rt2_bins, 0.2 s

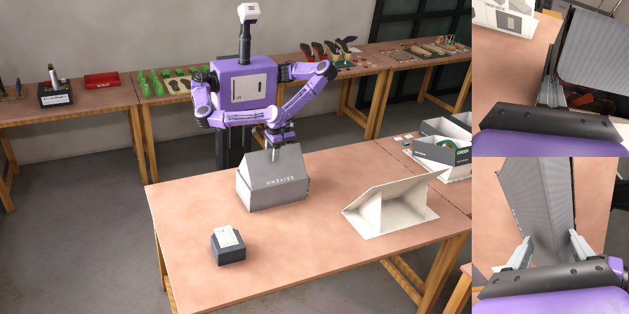R 544 -36 240, -1 0 -100, -100 -2 1, 70. L 489 106 166, 82 4 -58, 8 -100 4, 2. Base. Camera 1936 -706 1255, -78 28 -56, 33 95 1

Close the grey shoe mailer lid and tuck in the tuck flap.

0 120 128 134 129 128 129 78 128 128 128 129 128 128 212 128 128 128
